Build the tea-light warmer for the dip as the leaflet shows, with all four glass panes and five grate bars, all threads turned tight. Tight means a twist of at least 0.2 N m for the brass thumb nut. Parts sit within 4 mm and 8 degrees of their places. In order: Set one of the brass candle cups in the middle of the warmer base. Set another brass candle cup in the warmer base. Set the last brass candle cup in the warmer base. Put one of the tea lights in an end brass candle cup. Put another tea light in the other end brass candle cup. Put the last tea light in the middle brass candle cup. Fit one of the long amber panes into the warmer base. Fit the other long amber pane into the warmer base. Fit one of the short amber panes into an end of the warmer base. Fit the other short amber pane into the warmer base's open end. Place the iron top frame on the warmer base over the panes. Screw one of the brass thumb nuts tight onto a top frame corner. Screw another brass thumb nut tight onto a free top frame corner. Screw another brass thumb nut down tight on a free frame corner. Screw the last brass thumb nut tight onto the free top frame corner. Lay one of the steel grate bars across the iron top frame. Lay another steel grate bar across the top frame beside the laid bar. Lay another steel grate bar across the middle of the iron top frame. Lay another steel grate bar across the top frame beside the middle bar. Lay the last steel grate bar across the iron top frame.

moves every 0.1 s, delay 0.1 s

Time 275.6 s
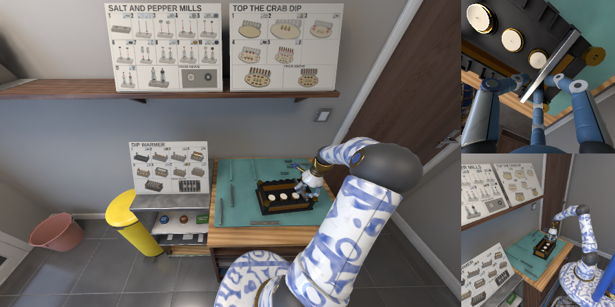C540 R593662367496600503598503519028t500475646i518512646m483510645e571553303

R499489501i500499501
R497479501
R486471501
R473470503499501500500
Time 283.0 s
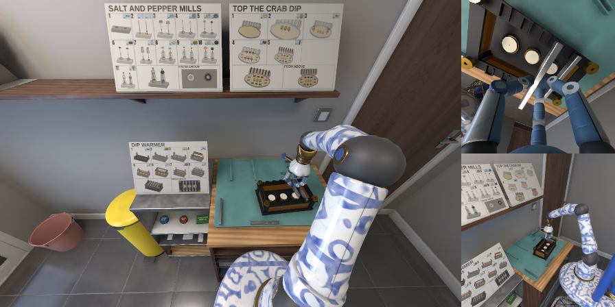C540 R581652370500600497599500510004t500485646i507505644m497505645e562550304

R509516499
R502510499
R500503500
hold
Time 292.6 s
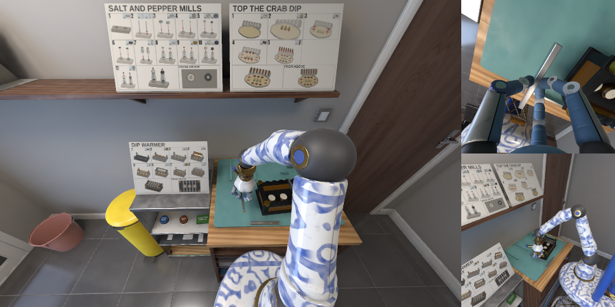C540 R519660360499600500600501503004t500485646i507505644m497505645e540544302

R552482510
R551482510499498500500
R550482510
R550484510499498499500
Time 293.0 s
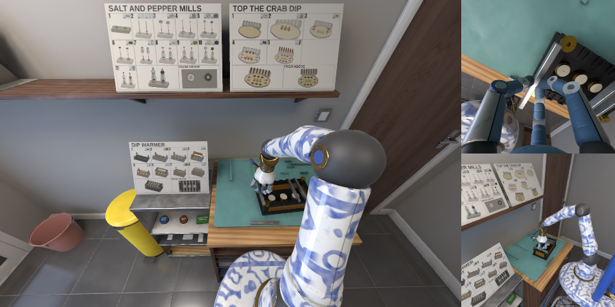C540 R543651364499600498600501506004t500485646i507505644m497505645e548543298

R549487509
R546492509500498499500
R543498508
R536508507499499500500e519510510
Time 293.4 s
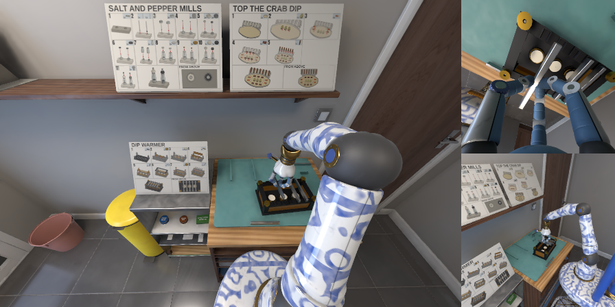C540 R561647367499600498600501508004t500485646i507505644m497505645e553544299

R527517505499499500500
R516521503
R506519501
R501512500
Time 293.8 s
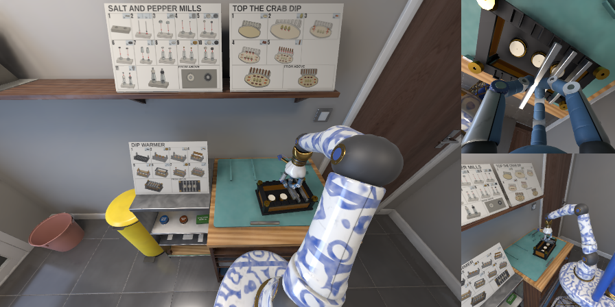C540 R573653369499600496600501510004t500485646i507505644m497505645e560549303

hold
hold
hold
R500504500500502503500
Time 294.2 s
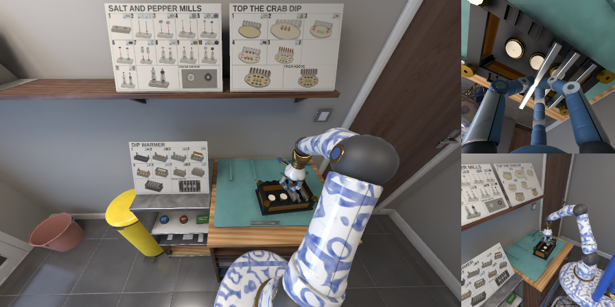C540 R574656369499600496600501510004t500485646i507505644m497505645e560550305

R500508500500504506500
R501509500499504505500
R500506500
R499504501499500500500
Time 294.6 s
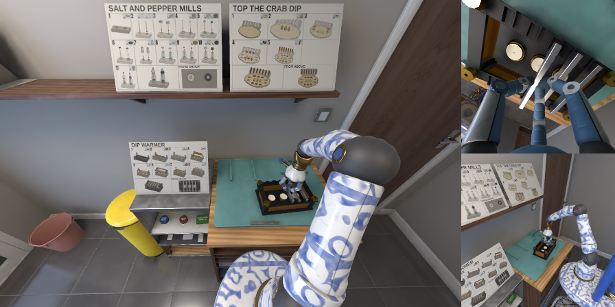C540 R573659369494600496600506506004t500485646i507505644m497505645e563551306

R499503501
R500502502
R500501503
R500502502502500500500
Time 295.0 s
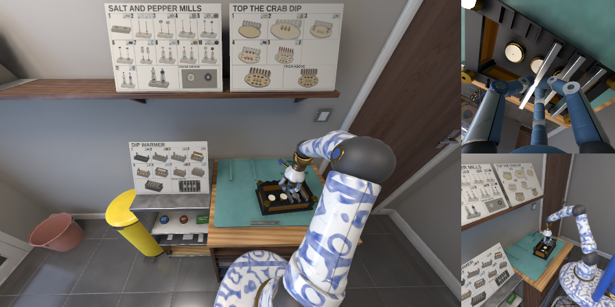C540 R573661370494600495600507505004t500485646i507505644m497505645e563553307

R500503500504500500500
R501502498504500500500
R501502497503500501500
hold
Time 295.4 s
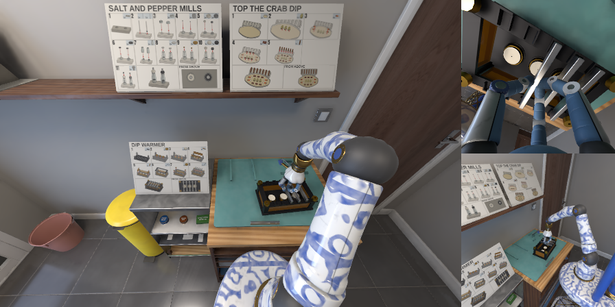C540 R573662370494600499600506506004t500485646i507505644m497505645e563552307

R500502499
hold
hold
Rt500511495i490494493m511492492
Rt500499500i499500500m501500500
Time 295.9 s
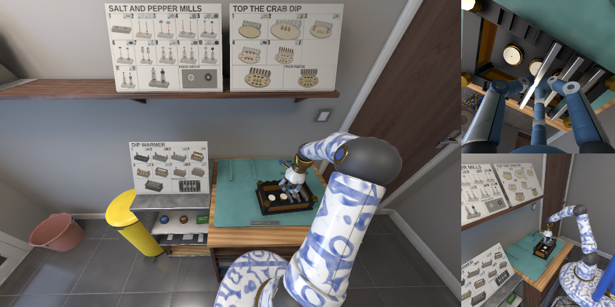C540 R574662370493600501600507506004t500485646i507505644m497505644e564552306

Ri501500500m499500500
Rt500499500i501501500m499501500
Rt500499499i501501499m498501499
Rt500498500i502501500m498501500
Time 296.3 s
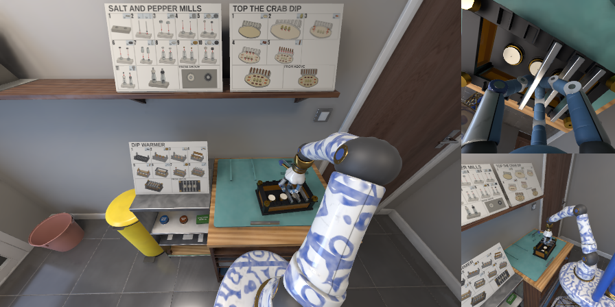C540 R573662370493600501600507506008t500483646i509506644m495506645e564552306

Rt500493500i507503501m488505501
Rt500493500i508504502m484506501
Rt500496500i507504502m488504501
R500500500t500501500i505502501
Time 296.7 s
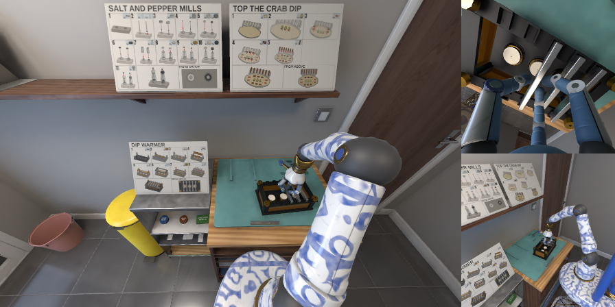C540 R573662370493600501600507506025t500476646i516509645m484511646e564552306

R500495499i503501501m498500501
R499484499500499500500
R495477496500494499500
R491477491501488499500
